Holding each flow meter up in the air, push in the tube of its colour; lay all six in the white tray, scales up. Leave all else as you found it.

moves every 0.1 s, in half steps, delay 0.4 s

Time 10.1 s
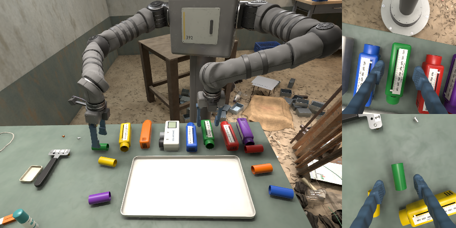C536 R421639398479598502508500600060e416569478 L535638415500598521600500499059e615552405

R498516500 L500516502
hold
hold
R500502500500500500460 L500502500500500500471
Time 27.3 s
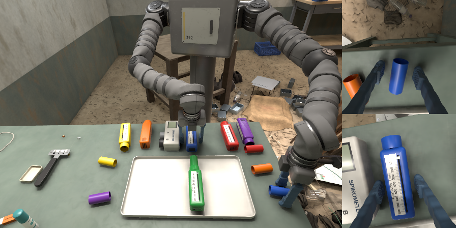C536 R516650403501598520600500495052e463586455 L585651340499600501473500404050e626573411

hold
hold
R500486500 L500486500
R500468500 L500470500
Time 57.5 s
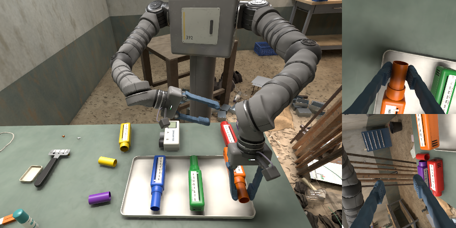C536 R533602385593537501463593503059e442584462 L547636330499598480400499502028e604562404

L497540505508502498500
L499556504506500499500
L498562502504500499500
L500554502
L500542502
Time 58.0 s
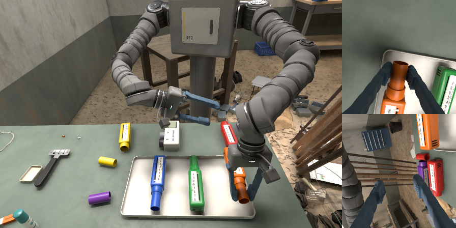C536 R533602385593537501463593503059e442584462 L547638331499598483400500502028e602564404

L500526500
L500514500500500500511
hold
hold
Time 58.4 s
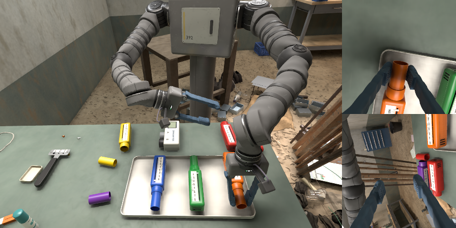C536 R533602385593537501463593503059e442584462 L547646331500599485400500502028e599567405

L500502500
hold
hold
hold
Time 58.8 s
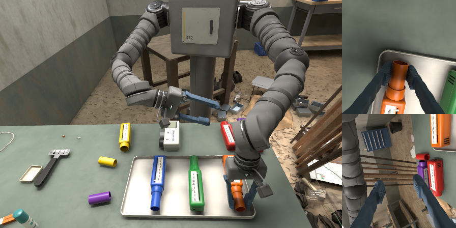C536 R533602385593537501463593503059e442584462 L547649331500599485400500503028e598569405

hold
R503500503490498502500 L500488500
R506498507479496507500 L500470500
R509496514456490514500 L500438500
R513494522437484520500 L500410502500500500540
R516492527418478528500 L506392509502500500500
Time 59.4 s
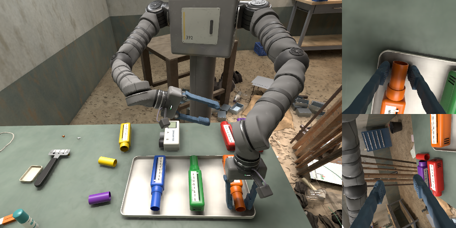C536 R533602385593537501463593503059e442584462 L547649331500599485400500502039e598569405

R515492531409474534500 L513390522
R515490531406470539500e469490515 L528408551506498501500
R511490532405466543500 L545434582508496500500
R508488535407460545500 L562464613510496500500
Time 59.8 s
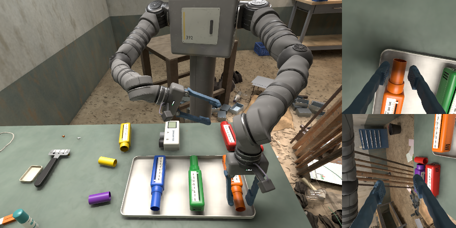C536 R535602388590544497456588480059e439585464 L547640331500599485400500502039e601563404

R504490536410458548500 L573484636512496499500
R500490537415454551500 L578494649515496501500
R498490537418452555500 L581500654515494501500
R494488538423448558500 L583500656516494500500
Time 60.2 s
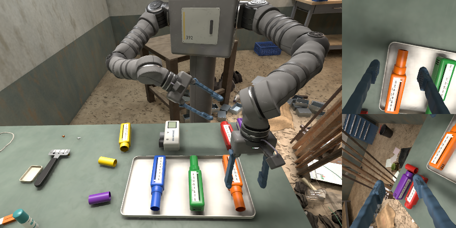C536 R537601392582556486448561440059e436584466 L550627337500599486400500502079e610557404

R491490541425446561500 L581504654514494499500
R489490541432446564500 L574514641514496499500
R487490542436446563500 L564530621512496499500
R485490536447452557500 L546552586510498500500
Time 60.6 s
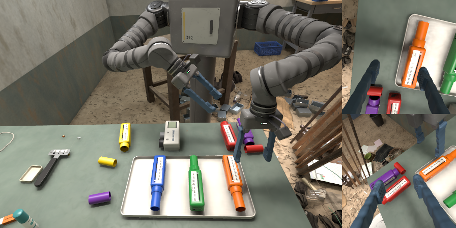C536 R537599398567569473459504409059e432579467 L563625361500600492400499499079e636555412

R488492529459460548500 L529566555508498500500
R490494519474472532500 L514564528
R494498511486484519500 L507550513
L503530503
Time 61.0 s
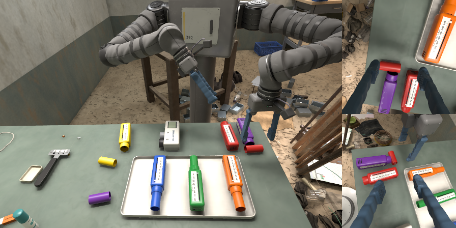C536 R536597404554576464488464407059e431574465 L573626380500600497400500497079e648555419

hold
hold
hold
R500500500500500500500
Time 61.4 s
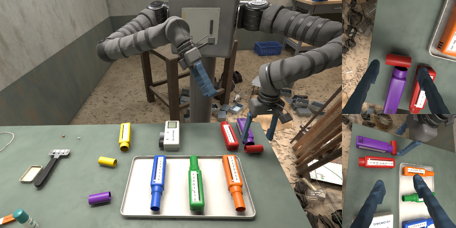C536 R534596408544579458515448416059e431568464 L577636387500600500400500496079e652560423

hold
L500502500
L500508500
L500520500
L500540500
L500556500
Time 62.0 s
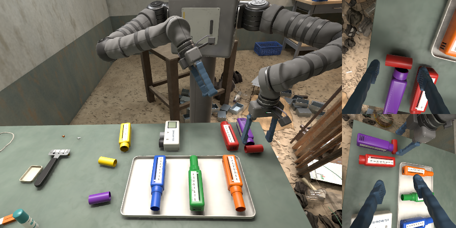C536 R534596408543580458516447416059e431568464 L577637387500600500400500496079e652560422

L500564500
L500562500
L500548500
L500532500
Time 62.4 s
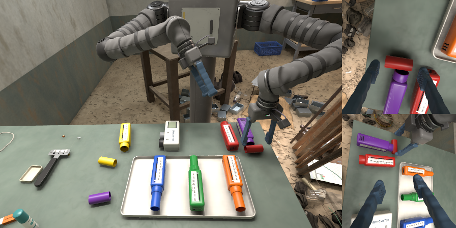C536 R534596408543580458516447416059e431568464 L577641387500600501400500496079e652561422

hold
L502508500
hold
L502502500498500500471
